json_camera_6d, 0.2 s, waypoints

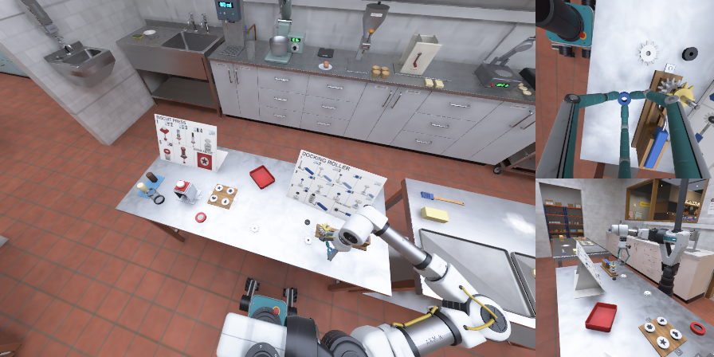R 293 331 831, 1 55 83, 56 -69 46, 21, tips 0 -18 198, 14 8 199, -14 8 199. Camera 952, -1 -56 -83
{"arm": {"position": [0.293, 0.331, 0.831], "rotation": [-0.832, -0.459, 0.312, 0.555, -0.694, 0.458], "gripper": 0.021, "thumb": [0.000, -0.018, 0.198], "index": [0.014, 0.008, 0.199], "middle": [-0.014, 0.008, 0.199]}}

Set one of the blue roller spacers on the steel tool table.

{"arm": {"position": [0.293, 0.363, 0.867], "rotation": [-0.851, -0.435, 0.295, 0.526, -0.709, 0.470], "gripper": 0.006, "thumb": [0.000, -0.011, 0.197], "index": [0.003, 0.002, 0.194], "middle": [-0.003, 0.002, 0.195]}}
